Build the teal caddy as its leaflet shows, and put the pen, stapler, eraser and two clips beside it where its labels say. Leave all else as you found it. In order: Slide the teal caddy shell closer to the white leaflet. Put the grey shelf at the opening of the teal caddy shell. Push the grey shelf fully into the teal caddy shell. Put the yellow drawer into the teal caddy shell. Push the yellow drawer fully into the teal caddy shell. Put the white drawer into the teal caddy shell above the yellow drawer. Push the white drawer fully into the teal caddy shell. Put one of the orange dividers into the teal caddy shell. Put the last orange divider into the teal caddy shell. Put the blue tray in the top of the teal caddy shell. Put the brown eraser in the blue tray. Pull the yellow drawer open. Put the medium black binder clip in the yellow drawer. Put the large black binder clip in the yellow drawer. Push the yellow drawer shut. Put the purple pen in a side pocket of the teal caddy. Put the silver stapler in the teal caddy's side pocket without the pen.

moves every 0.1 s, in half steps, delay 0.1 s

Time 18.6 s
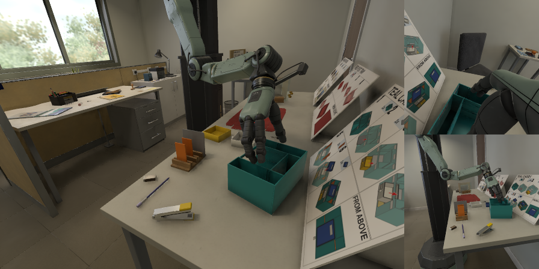C525 R541563359524594475426500432115t520487648i531625649m509626650r487548580e498519467

hold
hold
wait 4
R488488524499496506500t499507501i500495501m500497500
R475476549497492514500t499510501i500492501m500494500
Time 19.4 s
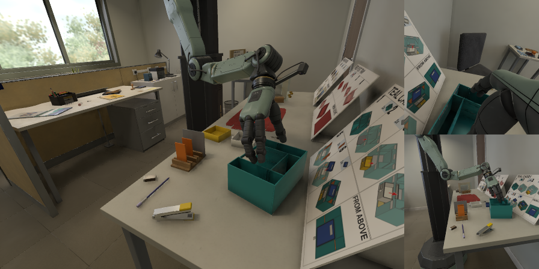C525 R541563360523594475427500432115t520488648i531625649m509626650r487548580e497520469

R466468572495490519500t500512501i500490500m500491500
R462466585494488523500t500511500i500490500m500490500
R455468598494484525500t500510500i500490500m500489500
R451472605493482529500t500510500i500490500m500489500
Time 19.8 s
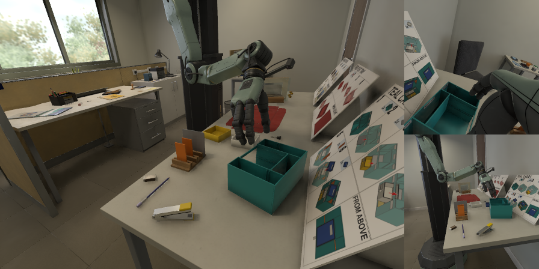C525 R532555379509595472435484425087t520505649i530609650m508613650r487548580e489527484

R447480613492482531500t500510500i500490500m500489500
R447486614492484531500t500511500i500490500m500490500
R448496609493484529500t500510500i500490500m500490500
R452504601495484528500t500507500i500496500m500490500
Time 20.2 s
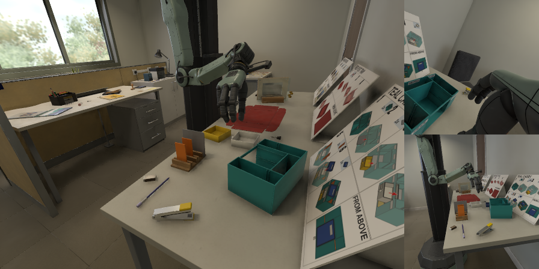C525 R520552403492593465451466420060t519518649i530596650m508599650r487548580e472531504

R457510588496486524500t500501500i500496500m500495500
R466512572497488520500t500502500i500496500m500495500
R474510555498492516500t500506499i500495499m500496499r500500499
R480508540499494512500t500499500i500499500m500499500r500501500
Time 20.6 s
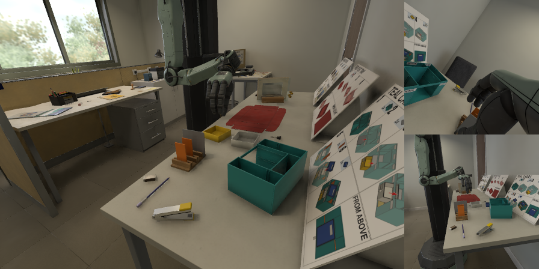C525 R512553417483591461463457417051t520521649i530591650m508592650r487548580e457529514

R490506522t500499500m499500500r500500501
Ri500501500m500501500r500500501
R500500500
hold
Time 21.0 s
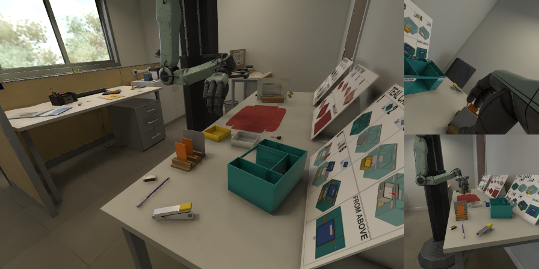C525 R510554421480590461467456417050t519521649i530591650m508591650r487548580e455529515

hold
Rm500499500 B500500502
B500500505
B500500510
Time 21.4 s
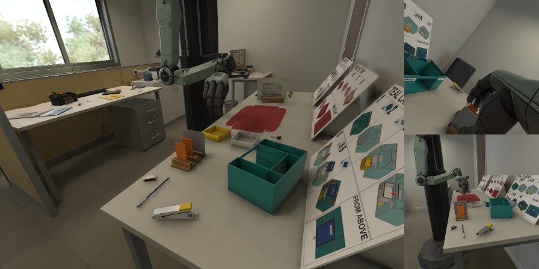C525 R511554422480590461467456416050t519521649i530591650m508591650r487548580e455529515

B500500514
B500500517
B500500521
B500500525
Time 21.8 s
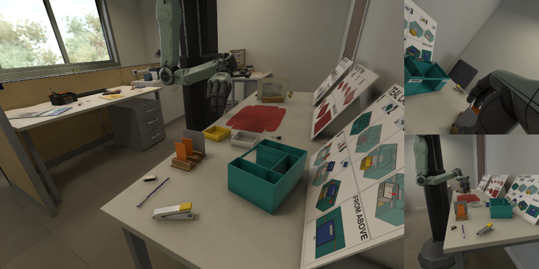C525 R516554423482590460471456415050t519521649i530591650m508590650r487548580e455529513

B500500529
B500500532
B500500535
B500500538
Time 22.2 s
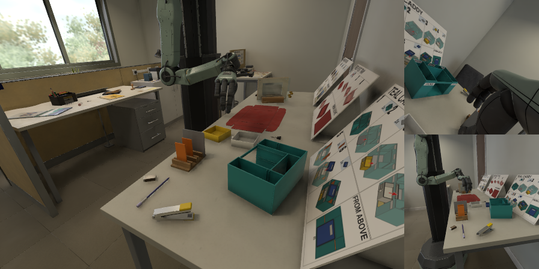C525 R524554426485590458478456413050t519521649i530591650m508590650r487548580e456529511

B500500542
B500500545
R502500500 B500500548
B500500551
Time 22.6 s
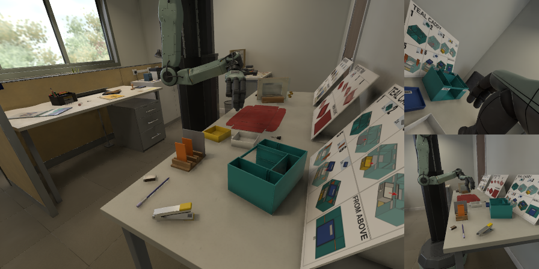C525 R538554434492590457492456411050t519521649i530591650m508590650r487548580e458529508

B500500553
B500500556
B500500559
B500500561
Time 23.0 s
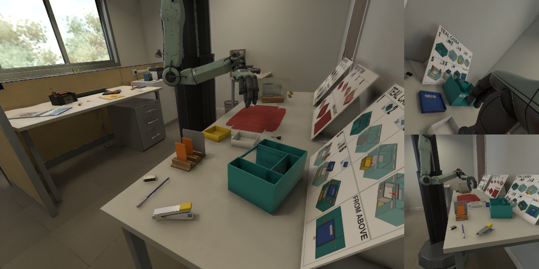C525 R552554445499590456507456410050t519521649i530591650m508590650r487548580e461529504

B500500562
B500500564
B500500566
B500500568
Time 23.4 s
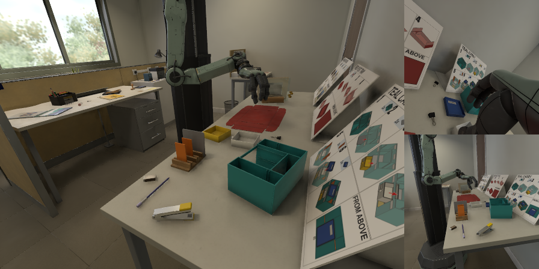C525 R566554460508590457524456414050t519521649i530591650m508590650r487548580e465529500

B500500569
B500500569
B500500570
B500500571
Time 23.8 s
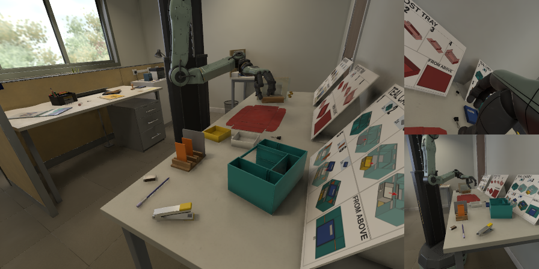C525 R577554480517590459542456421050t519521649i530591650m508590650r487548580e470529498

B500500571
B500500572
B500500572
B500500571
